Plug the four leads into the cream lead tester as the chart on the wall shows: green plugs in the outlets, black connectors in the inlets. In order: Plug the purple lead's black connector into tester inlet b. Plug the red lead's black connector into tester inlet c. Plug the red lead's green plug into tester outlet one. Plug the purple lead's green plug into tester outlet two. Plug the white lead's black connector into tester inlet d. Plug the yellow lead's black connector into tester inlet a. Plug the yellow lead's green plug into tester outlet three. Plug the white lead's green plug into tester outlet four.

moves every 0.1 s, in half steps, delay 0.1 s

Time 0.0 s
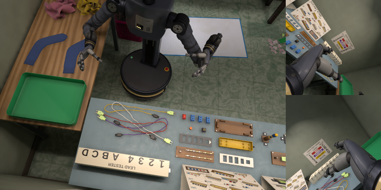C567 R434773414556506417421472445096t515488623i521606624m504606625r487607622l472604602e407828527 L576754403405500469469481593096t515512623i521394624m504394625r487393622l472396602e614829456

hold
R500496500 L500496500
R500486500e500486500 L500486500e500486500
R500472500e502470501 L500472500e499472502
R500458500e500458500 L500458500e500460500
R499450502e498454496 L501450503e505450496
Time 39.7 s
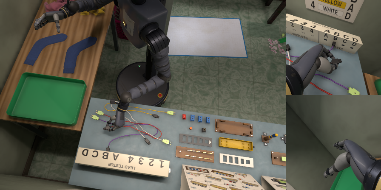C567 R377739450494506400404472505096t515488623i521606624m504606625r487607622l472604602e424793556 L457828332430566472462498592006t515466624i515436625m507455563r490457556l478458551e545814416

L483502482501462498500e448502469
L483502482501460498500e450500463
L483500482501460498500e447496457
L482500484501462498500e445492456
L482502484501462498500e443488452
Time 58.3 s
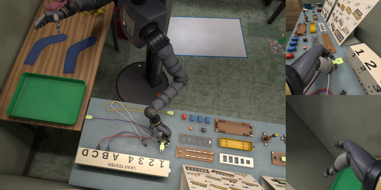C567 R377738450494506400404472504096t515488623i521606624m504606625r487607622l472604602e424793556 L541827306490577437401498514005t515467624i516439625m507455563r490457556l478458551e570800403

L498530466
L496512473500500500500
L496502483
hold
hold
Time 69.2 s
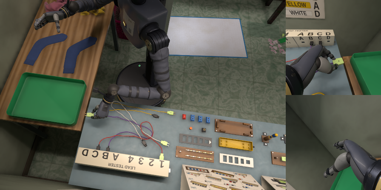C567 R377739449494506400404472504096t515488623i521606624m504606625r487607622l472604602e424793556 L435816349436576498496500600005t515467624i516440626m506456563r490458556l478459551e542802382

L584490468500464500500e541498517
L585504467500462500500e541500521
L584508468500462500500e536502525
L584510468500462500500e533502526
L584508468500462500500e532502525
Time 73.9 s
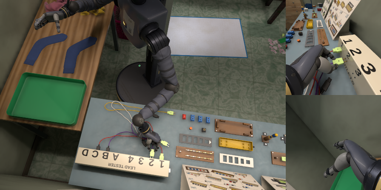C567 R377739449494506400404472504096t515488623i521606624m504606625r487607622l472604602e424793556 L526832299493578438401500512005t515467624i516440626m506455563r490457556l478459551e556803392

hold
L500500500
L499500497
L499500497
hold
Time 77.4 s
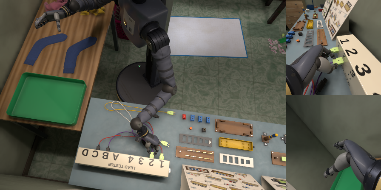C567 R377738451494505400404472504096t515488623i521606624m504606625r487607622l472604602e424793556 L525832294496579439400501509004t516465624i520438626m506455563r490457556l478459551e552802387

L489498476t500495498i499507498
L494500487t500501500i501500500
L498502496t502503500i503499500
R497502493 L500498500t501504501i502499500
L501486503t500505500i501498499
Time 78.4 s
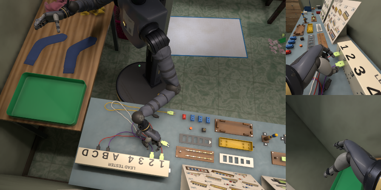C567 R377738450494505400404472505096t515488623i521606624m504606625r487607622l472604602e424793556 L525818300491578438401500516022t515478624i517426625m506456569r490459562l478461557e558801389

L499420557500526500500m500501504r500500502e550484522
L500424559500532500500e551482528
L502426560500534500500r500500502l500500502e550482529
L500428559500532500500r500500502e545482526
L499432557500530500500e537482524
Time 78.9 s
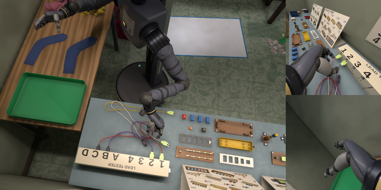C567 R377739450494505400404472504096t515488623i521606624m504606625r487607622l472604602e424794556 L525797316475578443409501541021t515478624i516427626m507457574r490459565l479461559e571796395

L498438551500528500500e528486520
L501454536500520500500e519492512
L502472520500512500500e508494505
L500488507502506501500
hold
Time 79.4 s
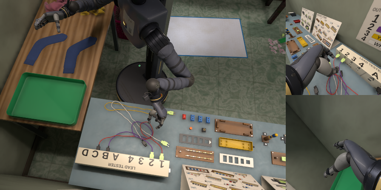C567 R377739450494505400404472504096t515488623i521606624m504606625r487607622l472604602e424794556 L524785326464578449418501558021t515478624i516427626m507457574r490459566l478461560e578793399

L500500500500500500500
L500500500
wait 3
B500500501
B500500506
B500500514
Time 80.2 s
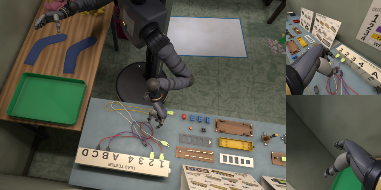C567 R377739449494506400404472504096t515488623i521606624m504606625r487607622l472604602e424794556 L525785326464578449418500558021t515478624i516427626m507457574r490459566l478461560e578793399

B500500522
B500500529
R501500498 L503500499 B500500535
R501500498 B500500541
B500500548
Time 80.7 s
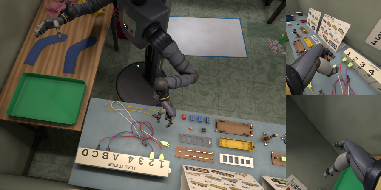C567 R381739436504506400404472495096t515488623i521606624m504606625r487607622l472604602e418794548 L540785328470578446413500549021t515478624i516427626m507457574r490459566l478461560e585793405

R501498498 B500500554
B500500559
R501500498 B500500564
L502500501 B500500569
B500500573
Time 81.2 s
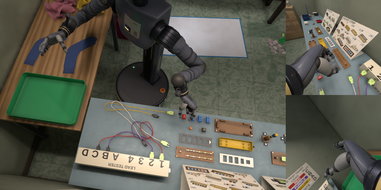C567 R394739408525506403408472474096t515488623i521606624m504606625r487607622l472604602e407794526 L573785337482578440404500530021t515478624i516427626m507457574r490459566l478461560e599793421

L502500501 B500500576
B500500579
B500500582
B500500584
B500500585
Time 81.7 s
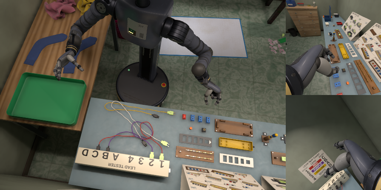C567 R421739376552506415419472448096t515488623i521606624m504606625r487607622l472604602e399794494 L613785361500578438400500501021t515478624i516427626m507457574r490459566l478461560e613793449

B500500585
B500500586
R500500500 B500500585
B500500584
B500500581
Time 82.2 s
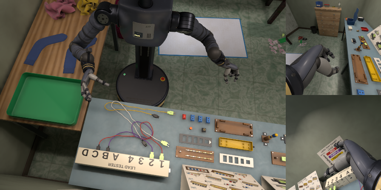C567 R459739353576506436439472426096t515488623i521606624m504606625r487607622l472604602e401794458 L646785398519578441405500469021t515478624i516427626m507457574r490459566l478461560e618793482

B500500579
B500500575
B500500572
B500500568
B500500563
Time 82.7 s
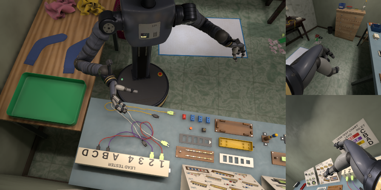C567 R497739343591506460463472412096t515488623i521606624m504606625r487607622l472604602e413794426 L664785439535578449417500444021t515478624i516427626m507457574r490459566l478461560e614793512

B500500557
B500500552
B500500546
R497500501 L499500497 B500500540
B500500533
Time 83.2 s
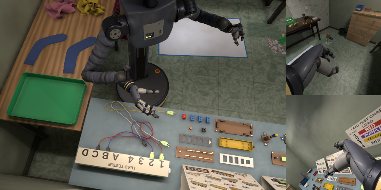C567 R525739342597506478481472406096t515488623i521606624m504606625r487607622l472604602e427794407 L670785469545578457430500428021t515478624i516427626m507457574r490459566l478461560e606793532

B500500526
B500500519
R498500499 B500500511
L499500497 B500500505
hold
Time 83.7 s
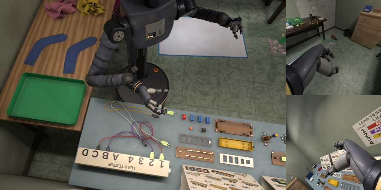C567 R536739343599506486488472405096t515488623i521606624m504606625r487607622l472604602e434794399 L670785481548578460436500423021t515478624i516427626m507457574r490459566l478461560e601793540

R498500499
hold
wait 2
Ri499500500m500493500r500499500
Ri497500500m500467494r500480501l501492504
Ri495500500m501445473r501448487l503463506
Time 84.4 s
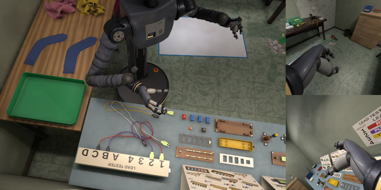C567 R536739343599506486488472405096t515488623i521606624m504602625r487605622l472604602e434794399 L670785481548578460436500423021t515478624i516427626m507457574r490459566l478461560e601793540

Ri495500500m502449457r502437457l507439486
Rm502472461r502458447l506447460
Rr502486461l505473456
Rm500497492r501499487l501496474
Rm500500494r500500498l500500491
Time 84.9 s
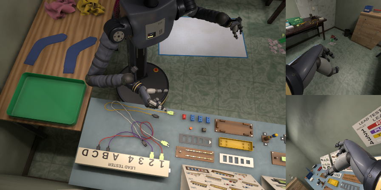C567 R536739343599506486488472405072t515488623i515605624m506544579r490540570l479538567e434794399 L670785481548578460436500423021t515478624i516427626m507457574r490459566l478461560e602793540

Rt500501500i500498501r500500497l500501494
R498506499502502501500t500509502i500485502
R494516494505508503500t500513501i500483501
R489534488511516509500t500515501i500487500
R484548485515522514500t500511500i500490500
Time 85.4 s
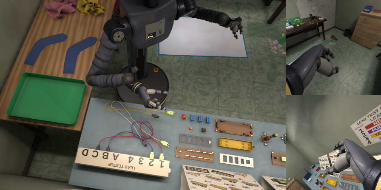C567 R535741342598508482485474405053t515498625i515590625m506544574r490540566l479539559e434795400 L670785481548578460436500423021t515478624i516427626m507457574r490459566l478461560e602793540

R481558481518526516500t500511500i500487500
R481562481521526516500t500512500i500488500e517518514
R482562479521528516500t500511500i500490500e518514509
R481562478520528517500t500510500i500495500e523514508
R481562478521528518500t500503499i500494499
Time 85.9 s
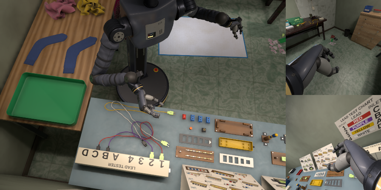C567 R529758336589526462465487407028t515516625i515574626m506544574r490540566l479539559e438800404 L670785481548578460436500423021t515478624i516427626m507457574r490459566l478461560e602793540

R481562478521528518500t502521495i503476493m500500498r500501498l500500498
R483562478520528517500t500501500i500499500m500500501r500501500l500500501
R483562478520528517500t501515497i501488497m500500499r500500499l500500499
R483562478520526517500t499493502i498513503m500500501r500500501l500500501e530506493
R482562477520528517500e527504491
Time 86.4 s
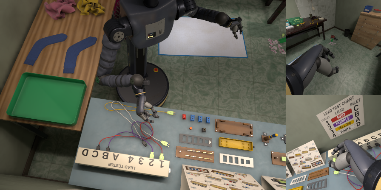C567 R524775330571548449443497418007t516530623i516561623m506544573r490540565l478539559e447804406 L670785481548578460436500423021t515478624i516427626m507457574r490459566l478461560e602793540

R482562477520528517500t499491502
R482562477520528517500
R482568477520528517500
R485576476521528518500e533504493
R485588479519524515500e524504499
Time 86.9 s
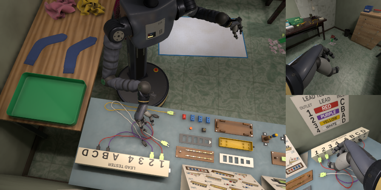C567 R518794324549567444424501435021t515521625i515572625m506544574r490540566l478539559e455805404 L670785481548578460436500423021t515478624i516427626m507457574r490459566l478461560e601793540

R487598480516520512500e515508510
R491602487511514509500e509512520
R494596494e499512523
R498576499502502501500e495510523
R499550502e498506515
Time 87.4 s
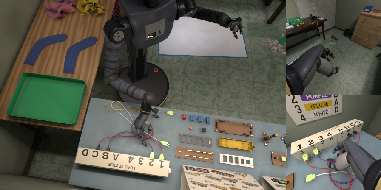C567 R515820320535577446416500445022t515521625i515572625m506544574r490540566l478539559e459808407 L670785481548578460436500423021t515478624i516427626m507457574r490459566l478461560e602794540

R499526502e497502508
R500512500
hold
hold
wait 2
R498500499t500503500
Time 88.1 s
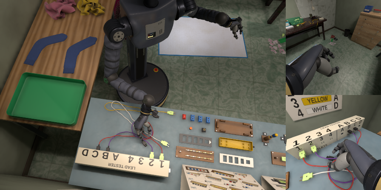C567 R515825320535577446416500446022t515521625i515572625m506544574r490540566l478539559e459808409 L670785481548578460436500423021t515478624i516427626m507457574r490459566l478461560e601793540

R490506489t500505499i500497499
R482512477t501512498i501490498m500500498r500500498l501500499
R471522463499502502500t500504500i500497500m501500500r499500500l501500500
R465530454t501509498i501493499m500500498r500500498l500500498
R468542458t499494501i499504501m500500502r500500501l500500501
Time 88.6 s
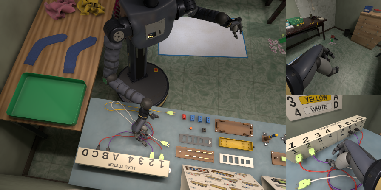C567 R510829314534577446416499446011t516529624i516567624m507544573r490540565l479539559e457808408 L670785481548578460436500423021t515478624i516427626m507457574r490459566l478461560e601793540

R476550471e490496494
R489544488
R497530498
R506516506
R515504510
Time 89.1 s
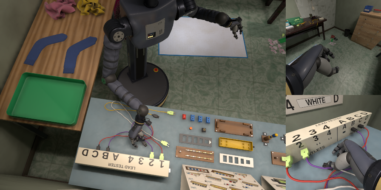C567 R506839309534577445416499446017t515524624i515569625m506544575r490540566l479539560e456807407 L670785481548578460436500423021t515478624i516427626m507457574r490459566l478461560e602794540

R520500513
R520500513
R520502513
R519502512
R512508508
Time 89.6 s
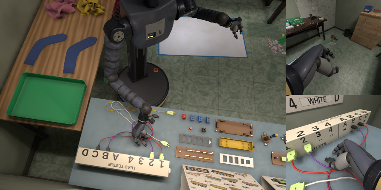C567 R511839312534577445416499446017t515524624i515570625m506544575r490540566l479539560e459808409 L670785481548578460436500423021t515478624i516427626m507457574r490459566l478461560e602794540

R502514504
R499516502
R498514499
R498508499
hold
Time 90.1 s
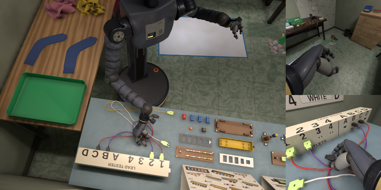C567 R512843313534577445416499446017t515524624i515570625m506544575r490540566l479539560e460809410 L670785481548578460436500423021t515478624i516427626m507457574r490459566l478461560e602794540

hold
R500500500
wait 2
Rt500506500i500496500
hold
Ri500496500
Rt500505500i500496500
Ri500496500
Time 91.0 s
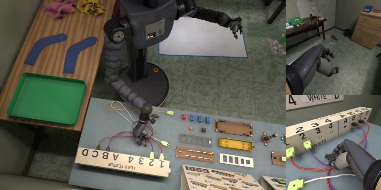C567 R512843313534577445416499446010t515529624i515566625m506544575r490540566l479539560e460809410 L670785481548578460436500423021t515478624i516427626m507457574r490459566l478461560e602794540

Rt499504500i500496500
Rt500505499i501495499m500500499
Rt501514496i502487496m500500497r500500497l500500498
Rt502521493i503480493l501500497
Rt502521492i503479492m500500497r500500497
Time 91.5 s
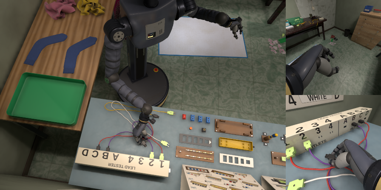C567 R512843313534577445416499446006t515532625i515563625m506544573r490540565l479539559e460809410 L670785481548578460436500423021t515478624i516427626m507457574r490459566l478461560e602794540

Rm500500497r500500497l501501497
Rm500500497r500500497
Rm500500497r500500497l500500498
Rm500500497r500500497l500500498
hold
R500498500498500499500m500500497r500501497l500501498
R498494499495502497500
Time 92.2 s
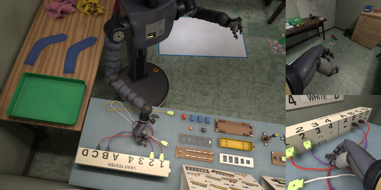C567 R512843313534577445416499446005t515533624i515563625m507544567r490540559l479540554e460809410 L670785481548578460436500423021t515478624i516427626m507457574r490459566l478461560e602794540

R496486500488502492500m500500497l500501498e486500508
R494478501480502487500e479502515
R487472501475504484500m500501498r499501499l500501499e476504523
R480468502471508482500e478506527
R471464501470512483500
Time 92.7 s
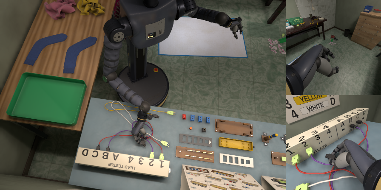C567 R510837312539563433414499449006t515533624i515563625m507545563r490542557l478542551e456809413 L670785481548578460436500423021t515478624i516427626m507457574r490459566l478461560e602793540

R461462501472516484500r500502499
R446464503475522487500
R432466506479526489500
R420472506485528493500e477500521
R412482508495526497500
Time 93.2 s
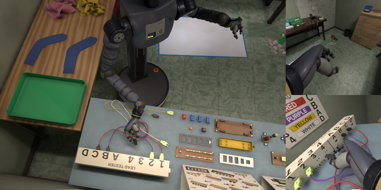C567 R496827313531541414406500466006t515533624i515563625m507545563r490543556l478542551e452811421 L670785481548578460436500423021t515478624i516427626m507457574r490459566l478461560e602793540

R408490510503524499500
R405496511506524502500
R408496510508524503500e471494512
R408496510508524503500e470492509
R408494510506524502500e473492509
